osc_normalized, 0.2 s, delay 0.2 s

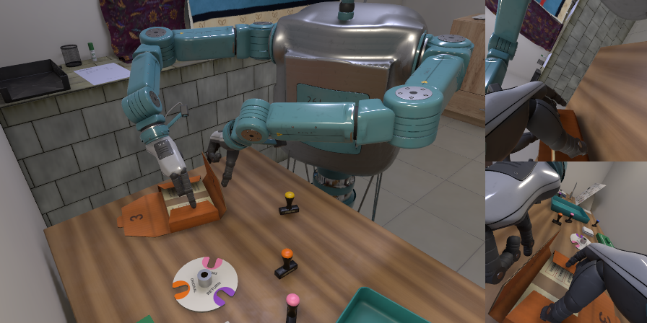R 540 -202 863, -19 15 -97, 64 77 -1, 61, tips 19 -7 122, 16 95 126, 6 44 74. L 450 -179 878, 16 -25 -95, 52 84 -14, 54, tips 15 0 124, 15 -93 125, 6 -44 74. Base. Camera 1013 247 1339, -72 -45 -53, -51 86 -3

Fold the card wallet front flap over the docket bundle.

[0.033, -0.017, -0.003, 0.000, 0.000, 0.000, -0.26, 0.000, 0.000, 0.000, 0.003, -0.003, 0.006, 0.000, 0.000, 0.000, 0.000, 0.000, 0.000, 0.000, 0.000, 0.000, -0.12, 0.000, 0.000, 0.000, 0.000, 0.000, 0.000, 0.000, 0.000, 0.000, 0.000, 0.000, 0.000]
